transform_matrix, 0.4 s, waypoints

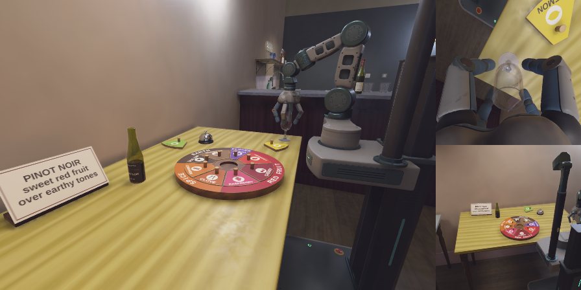R 273 -257 112, 0 -1 -100, 96 -26 0, 75, tips 0 -47 158, 48 0 158, 0 47 158, -47 0 158. Base. Camera 273 949 342, 30 -90 -31, -95 -31 0
matrix: 0.264 0.965 -0.001 0.273 0.965 -0.264 -0.005 -0.257 -0.005 0.001 -1.000 0.112; gripper: 0.075; thumb: 0.000 -0.047 0.158; index: 0.048 0.000 0.158; middle: 0.000 0.047 0.158; ring: -0.047 0.000 0.158
base: 0.000 0.000 0.000

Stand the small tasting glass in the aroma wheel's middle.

matrix: 0.269 0.963 0.006 0.273 0.963 -0.269 -0.004 -0.257 -0.003 0.007 -1.000 0.091; gripper: 0.058; thumb: 0.000 -0.037 0.158; index: 0.039 0.000 0.158; middle: 0.000 0.038 0.158; ring: -0.038 0.000 0.158
